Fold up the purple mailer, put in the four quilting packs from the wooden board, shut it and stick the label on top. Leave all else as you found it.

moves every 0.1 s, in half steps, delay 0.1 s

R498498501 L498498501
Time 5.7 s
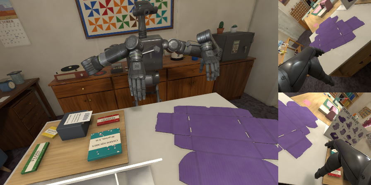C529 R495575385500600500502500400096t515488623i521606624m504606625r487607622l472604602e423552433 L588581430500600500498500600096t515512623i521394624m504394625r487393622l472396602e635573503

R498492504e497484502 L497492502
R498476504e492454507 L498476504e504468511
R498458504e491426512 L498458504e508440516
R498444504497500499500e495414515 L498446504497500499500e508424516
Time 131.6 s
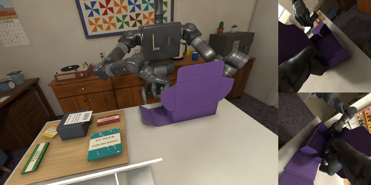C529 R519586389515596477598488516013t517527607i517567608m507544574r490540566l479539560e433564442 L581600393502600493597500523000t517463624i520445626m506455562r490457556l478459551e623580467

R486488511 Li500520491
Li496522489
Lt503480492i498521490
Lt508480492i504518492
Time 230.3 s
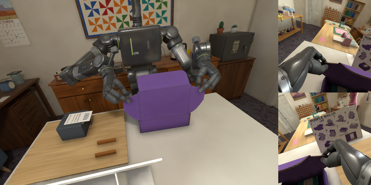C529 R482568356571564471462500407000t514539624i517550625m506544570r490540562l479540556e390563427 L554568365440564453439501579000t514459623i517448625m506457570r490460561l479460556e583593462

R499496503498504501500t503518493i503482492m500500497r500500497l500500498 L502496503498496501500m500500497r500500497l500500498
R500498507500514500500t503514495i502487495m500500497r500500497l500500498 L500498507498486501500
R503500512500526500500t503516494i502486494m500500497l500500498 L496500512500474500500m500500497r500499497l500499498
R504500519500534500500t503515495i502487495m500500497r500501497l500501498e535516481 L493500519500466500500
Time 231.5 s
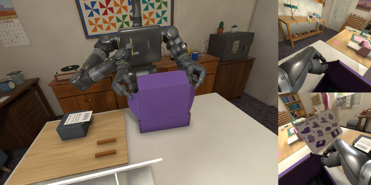C529 R485568364552564444427500432000t515541623i516552626m506545562r490543556l478542551e407570419 L549568372465564432411501546000t515458623i516446625m506455563r490457556l478458551e574597461

R534500517500510500500 L462500507500490500500e493490481
R534502517498506501500 L464500506497494499500e493492485
R534502517497502499500 L466502506t503471486i506527485e499496491
R524502513497498499500 L477500505
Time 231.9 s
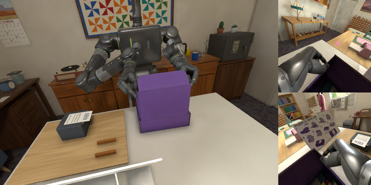C529 R490568367547564439422499438000t518539624i516552626m506545562r490543556l478542551e417572416 L543568374470563428408501539000t519460624i517447625m506455563r490457556l478458551e573595458

R517500509 L483500503t500471485
hold
Rt499528486 Lt499473486
L488500500499506503500
hold
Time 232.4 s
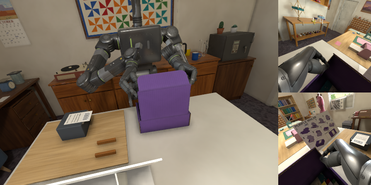C529 R490568367547563438421498439000t519539624i516553626m506545562r490543556l478542551e418572416 L543568374471563428408502539000t519459624i516446625m506455563r490457556l478458551e573595458

hold
R513510522492494498500 L487510517490506499500
R511522542481494495500 L487522536480508498500
R509538558474490495500t498528486 L484536551473512498500t498473486i506529484
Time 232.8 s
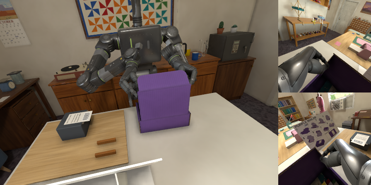C529 R490569368547562437421497439000t519539624i516553626m506545562r490543556l478542551e418572416 L543569375471561426408503538000t519459624i516446625m506455563r490457556l478458551e574596459

R508548560469486495500 L484546554469514495500e545534609
R506558557468484498500e455544557 L484558551468514494500e551524619
R507564550468482498500e456556574 L486564546468516494500e549514620
R506568541469482500500e459552579 L487568536471516494500e540504609
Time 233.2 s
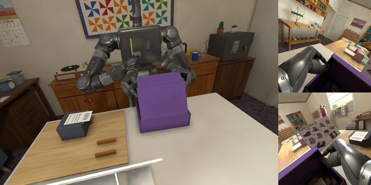C529 R489577379551543425423483438000t518539624i516553626m506545562r490543556l478542551e409583429 L542577386470543415410518540000t518460624i516446625m506455563r490457556l478458551e584603486

R508566533472484500500t499528486i507466482 L486566527474516495500e530500589
R511546519484486500500 L486546515485514495500
Lt499471486i506530484
L489510497503508501500
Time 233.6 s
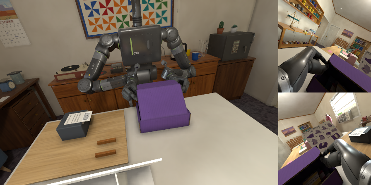C529 R488586384555530422427472438000t517539624i516555626m506545562r490543556l478542551e404587437 L541586391467530411414528542000t517460624i516446625m506455563r490457556l478458551e588603498

Rt498528487i507465481 L488508496
hold
R509506499 L492506495
R503506501 L498506497
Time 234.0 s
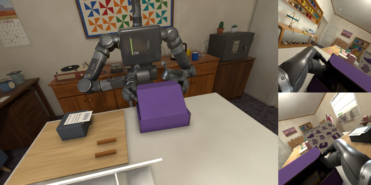C529 R488586384555530422427473438000t517539624i516554626m506545562r490543556l478542551e404587437 L541586391466530411414528542000t517460624i516445625m506455563r490457556l478458551e588603498

R501506502t498515494i503481493 L501506497t499485494i503516493
Rt501500500i500501500 Lt500499500i500499500
Rt499500500i498501500 Lt500500499i500498500
Rt497500499i496502500 Lt500501499i500498500
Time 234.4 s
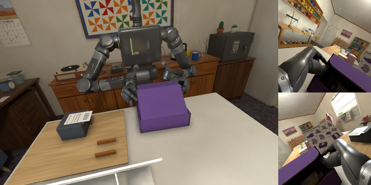C529 R487586385556530423427473437000t519536625i519554627m506545562r490543556l478542551e402587438 L542586391465530411414528543000t517462625i516444625m506455563r490457556l478458551e589602498

Rt498500499i499503500 Lt500502500i500499500
Rt499499499i499504500 Lt500502500i500498500
Rt498493499i497514499m500499504r500500503l500499501 Lt499508501i499492500m500502503r500502504l500501503
Rt498489500i497515497m500498507r500499504l501498505 Lt499508500i499491499m500501503r500501503
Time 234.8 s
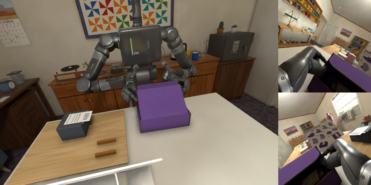C529 R488586385557531424428473436002t517534624i516557627m506545563r490543556l478541551e402587438 L541586391464531412415527544001t517464624i516440626m506455563r490457556l478459551e590602498

Rt498493500i498512495m500499508r501497505l500499504 Lt499506500i499492499m500501507r500502506l501502506
Rt499499500i500502499r500498505l500499503 Li499497500m500500505r500500504
R493492504501498502500i500497501m500500504r500501504l500500502 L504492507503500501500t499501500i500501501r500500504l500500503
R485476514505496501500i500495502r500501503 L513476518504502500500m500500502r500500502l500500502
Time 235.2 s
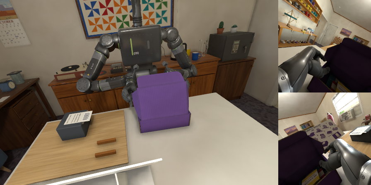C529 R488587385557531424429473435015t515526624i515570624m506543571r490540562l478540555e402587437 L541587391464531412415527545012t516471624i515431625m506457569r490459562l479461557e590602498

R477464521509496504500m500500502r500500502l501500502 L518466526509504499500i500503500m500500502r500500502l500500502
R473460525509496504500i500498500m500501502 L521460531511504498500m500500502
R474468518513494506500t500493501i500507500r500499501l500500502 L520468525513510494500t500506500i500495500m500500502r500501501
R476480507520490514500t500490501i500510500 L522482510514520489500t500509500i500492500m500500502r500501501e569446494
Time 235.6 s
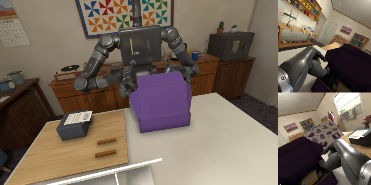C529 R484581389558536427431475432012t515528624i515566626m507543574r490541565l479539558e397584438 L544581396462536415416525548011t515472624i515434626m506457571r490459565l478461559e595599499

R481492495526486519500t500491500r500500501l500500501 L524494497517526482500m500500502e584430489
R488500484529484520500 L524498493518528480500e583420487
R491498477529484520500 L524498493520528479500
R488490477527486521500 L522498494518530480500
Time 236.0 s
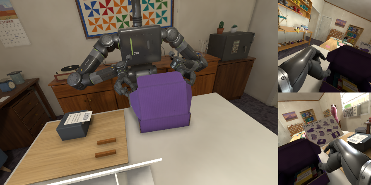C529 R480580389559554440440480423027t515518624i515576626m507544575r490540566l478539559e391576436 L548580397454549426427527563024t515480624i515426626m507457574r490460565l478461559e609586498

R485478483527484521500e482440474 L521496492518530480500
R487466489525482522500 L520496490517530478500
R489452497523480523500 L520496486515532479500
R490444506523480526500 L519498481511534479500
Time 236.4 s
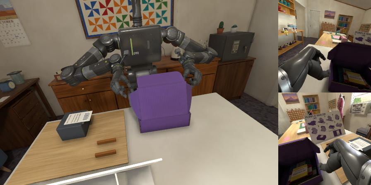C529 R478575386555573460453487413028t515517624i515576626m507544575r490540566l478539559e387562429 L553580396449567446449528582024t515481624i515426626m507457574r490460566l478461559e623566495

R493438511520480525500 L517498478507534481500
R498436508518478526500 L515498475506534480500
R506436499517476527500 L513496471505534481500
R515434486514476527500e537442452 L511496468502534480500
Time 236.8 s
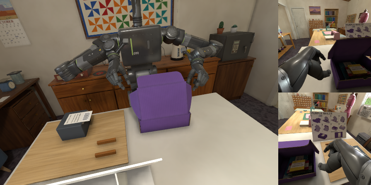C529 R476564388545587478468492405028t515517624i515576626m507544575r490540566l478539559e390551422 L556580392448577462474528592024t515481624i515426626m507457574r490460566l478461559e627556492

R526434477514476527500 L510496466500536481500
R536440474512476528500 L509498464499536482500
R552448473509476527500e566430451 L508496463497536483500
R569460470508476528500e573416454 L507498461494536483500
